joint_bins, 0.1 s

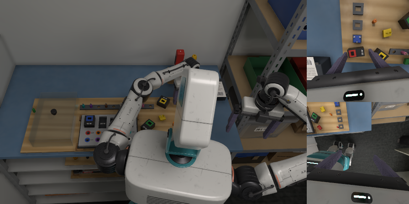R joints 153 57 -98 119 -36 112 -110, 240 -240 1213, 0 0 -100, 0 -100 0, 128. L joints 96 -7 -106 40 107 -85 69, 579 -12 927, -1 0 -100, -41 91 0, 86. Torso joints 358. Base. Camera -352 70 2030, 62 5 -78, 16 -98 7

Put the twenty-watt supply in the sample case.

128 128 128 128 128 128 128 255 127 126 128 124 128 127 125 172 128 128 128 128
